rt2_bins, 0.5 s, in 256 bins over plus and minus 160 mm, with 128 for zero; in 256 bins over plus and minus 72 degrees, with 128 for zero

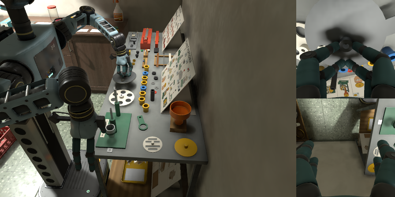R 403 -399 1148, 0 0 -100, 0 100 0, 112, tips 19 -66 131, 19 66 131, -19 66 131, -19 -66 131. L 392 289 951, 16 -7 -98, 40 92 0, 19, tips 19 18 131, 19 -17 131, -19 -7 128, -19 7 128. Base. Camera 588 -749 1631, -5 77 -64, 100 6 0

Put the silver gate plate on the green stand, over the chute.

0 128 128 128 128 128 128 0 128 128 128 128 128 128 128 128 128 128 128 128 130 52 186 128 128 128 247 128 124 126 128 134 125 128 134 125 128 122 125 128 128 128
